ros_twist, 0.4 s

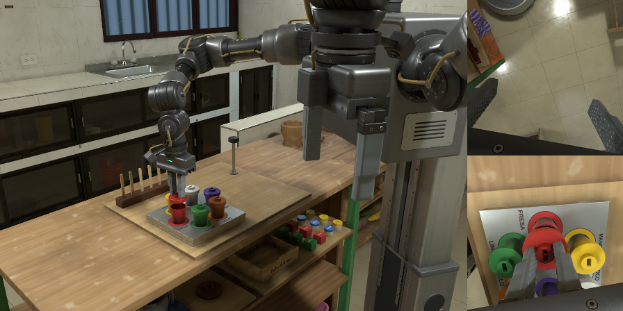R 461 -324 134, 0 0 -100, 64 -77 0, 22. L 380 422 491, 0 0 -100, 0 100 0, 110. Base. Camera 618 836 677, -26 -90 -35, -96 27 0

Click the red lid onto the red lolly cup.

right_twist: {linear: {x: 0.000, y: -0.003, z: -0.032}, angular: {x: 0.00, y: 0.00, z: 0.00}}
right_gripper: {position: 0.013}
left_twist: {linear: {x: 0.000, y: 0.000, z: 0.000}, angular: {x: 0.00, y: 0.00, z: 0.00}}
left_gripper: {position: 0.110}
cmd_vel: {linear: {x: 0.000, y: 0.000}, angular: {z: 0.000}}
